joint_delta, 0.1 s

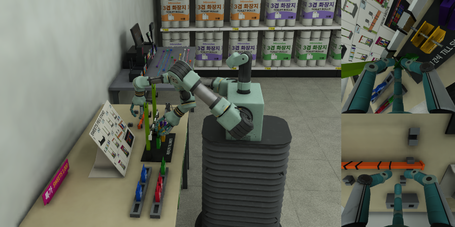R joints 94 29 -107 40 130 -91 -26, 682 -347 74, 11 0 -99, 45 89 5, 32, tips 0 -24 147, 20 12 147, -21 12 146. L joints 132 -7 -130 126 -134 72 4, 470 -5 155, 68 6 -73, -28 -90 -34, 16, tips 0 16 147, 14 -8 147, -14 -8 146. Torso joints 263. Base. Camera 118 1583 1052, 16 -89 -44, -99 -16 -3

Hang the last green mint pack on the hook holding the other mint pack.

R500500500500500500500501t500500500i500500500m500500500 L498502498489507496491499t500500500i500500500m500500500 B500500500
